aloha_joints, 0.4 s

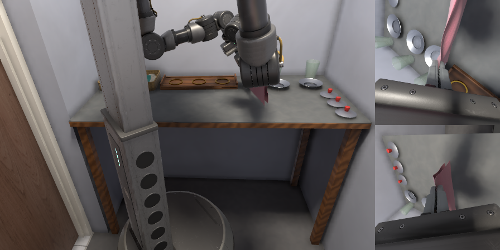R joints 14 3 -45 102 -64 -108 38, 411 -57 155, 46 -18 -87, -80 33 -50, 2. L joints -2 -5 -17 108 7 -78 75, 479 109 154, 46 -19 -87, -80 33 -49, 2. Torso joints 945. Base. Camera -308 -703 511, 43 74 -52, 85 -53 -5
[-0.034, -0.085, -0.288, 1.883, 0.126, -1.358, 1.309, 0.02, 0.238, 0.048, -0.779, 1.788, -1.111, -1.877, 0.665, 0.02, 0.945, 0.000, 0.000, 0.000]

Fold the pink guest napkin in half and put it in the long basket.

[-0.034, -0.085, -0.287, 1.885, 0.126, -1.359, 1.309, 0.00, 0.240, 0.049, -0.783, 1.787, -1.112, -1.875, 0.669, 0.00, 0.945, -0.014, -0.001, 0.214]
